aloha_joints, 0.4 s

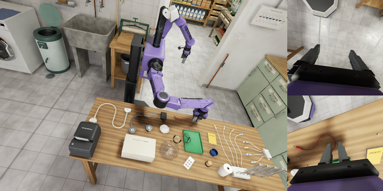R joints 79 83 97 99 -59 -105 147, 461 -467 884, 0 0 -100, 99 -14 0, 22. L joints 169 -9 -8 129 29 -50 -5, 391 274 965, 0 0 -100, 0 100 0, 94. Torso joints 707. Base. Camera -19 -1170 1790, 4 69 -72, 98 11 16
[2.955, -0.164, -0.147, 2.247, 0.505, -0.873, -0.090, 1.00, 1.387, 1.454, 1.686, 1.730, -1.024, -1.827, 2.558, 0.23, 0.707, 0.000, 0.000, 0.000]

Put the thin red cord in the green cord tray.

[2.955, -0.164, -0.147, 2.247, 0.505, -0.873, -0.090, 1.00, 1.351, 1.443, 1.643, 1.717, -1.090, -1.721, 2.536, 0.23, 0.707, 0.000, 0.000, 0.000]
